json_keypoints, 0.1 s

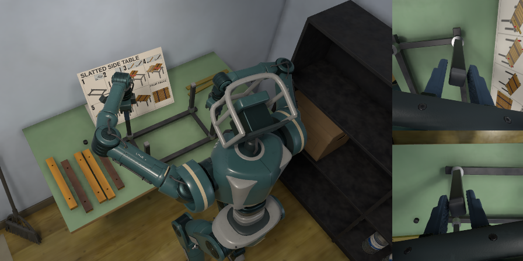R 342 -119 214, 0 0 -100, -21 98 0, 27. L 543 214 213, 0 0 -100, 93 -36 0, 32. Base. Camera -361 558 1416, 45 -37 -81, -55 -83 7
{"right": {"points": [341.8, -119.8, 334.5, 346.8, -142.4, 214.4, 336.7, -96.2, 214.6]}, "left": {"points": [543.8, 214.1, 332.7, 567.3, 204.9, 212.6, 519.2, 223.6, 212.8]}, "base": [0.0, 0.0, 0.000]}

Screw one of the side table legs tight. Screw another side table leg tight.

{"right": {"points": [341.9, -119.6, 334.4, 344.1, -128.9, 214.4, 339.8, -109.3, 214.5]}, "left": {"points": [543.8, 214.2, 332.7, 552.5, 210.8, 212.7, 533.9, 218.0, 212.8]}}
